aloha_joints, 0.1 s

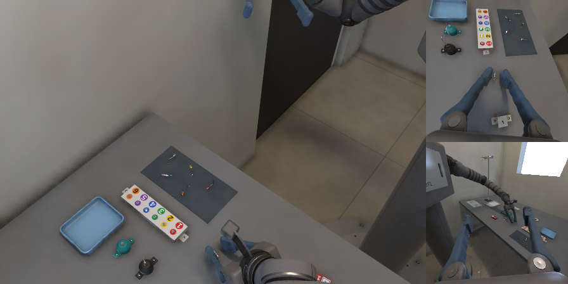R joints 6 38 20 113 -88 110 -103, 394 -250 317, 5 100 -7, 97 -3 23, 124. L joints 63 50 -89 94 -95 35 -42, 585 137 32, 32 -63 -71, -90 -44 0, 22. Camera 653 503 831, -10 -63 -77, -99 16 -1
[1.102, 0.877, -1.548, 1.645, -1.654, 0.619, -0.731, 0.18, 0.104, 0.668, 0.342, 1.967, -1.536, 1.921, -1.806, 1.00]

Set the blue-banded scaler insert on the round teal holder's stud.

[1.095, 0.890, -1.539, 1.640, -1.627, 0.626, -0.769, 0.18, 0.104, 0.668, 0.342, 1.967, -1.536, 1.921, -1.806, 1.00]
